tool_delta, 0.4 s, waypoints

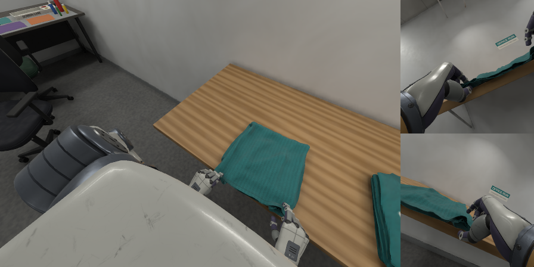R 272 580 81, 24 64 73, 40 -75 52, 35, tips 15 13 124, 15 81 125, 6 44 74, -10 40 66, -21 39 59. L 81 602 216, 75 39 54, -25 92 -31, 0, tips 16 -43 122, 16 -58 125, 6 -45 63, -10 -43 56, -22 -42 51. Base. Head 39 54. Camera 609, 0 81 58, 100 0 0

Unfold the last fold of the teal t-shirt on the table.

R496500513524500507489t500506500i500493500m500500501l500500500 L500500500t504471484i507535480m500500500r500500500l500500500 B500500500
